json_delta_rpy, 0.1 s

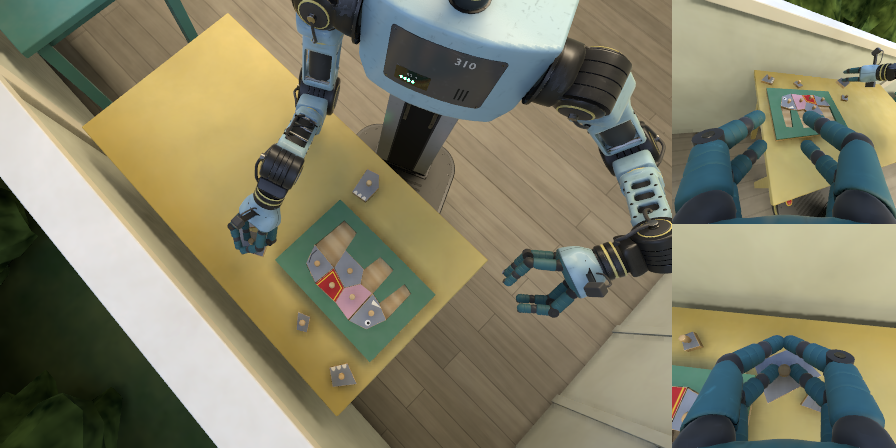R 508 -248 116, 66 -20 -73, -29 -96 0, 0, tips 19 -7 129, 19 6 129, -19 13 131, -19 -12 131. L 405 281 248, 56 -64 -52, -58 -76 30, 38, tips 19 27 131, 19 -27 131, -19 -27 131, -19 27 131. Base. Camera 571 0 976, -20 -9 -97, -38 92 -1

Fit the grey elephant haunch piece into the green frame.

{"right": {"position": {"x": -1.6, "y": 5.4, "z": 0.6}, "rotation": {"roll": -0.2, "pitch": 0.0, "yaw": 4.0}}}
